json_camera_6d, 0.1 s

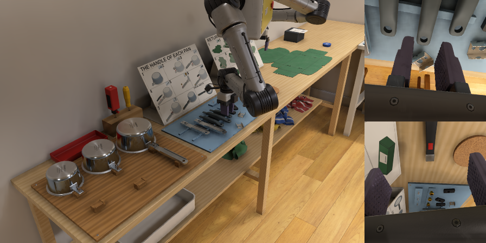R 429 -426 2018, -2 92 40, 91 18 -38, 94. L 210 -51 1643, 5 86 51, 66 -41 63, 29. Base. Camera 865, -4 -86 -51
{"right": {"position": [0.429, -0.426, 2.018], "rotation": [0.423, -0.356, 0.833, 0.906, 0.182, -0.382], "gripper": 0.094}, "left": {"position": [0.210, -0.051, 1.643], "rotation": [-0.748, -0.307, 0.589, 0.662, -0.407, 0.629], "gripper": 0.029}, "base": [0.000, 0.000, 0.000]}

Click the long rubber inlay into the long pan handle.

{"right": {"position": [0.429, -0.426, 2.018], "rotation": [0.423, -0.356, 0.833, 0.906, 0.182, -0.382], "gripper": 0.094}, "left": {"position": [0.203, -0.050, 1.650], "rotation": [-0.747, -0.307, 0.590, 0.663, -0.407, 0.628], "gripper": 0.029}, "base": [0.000, 0.000, 0.000]}
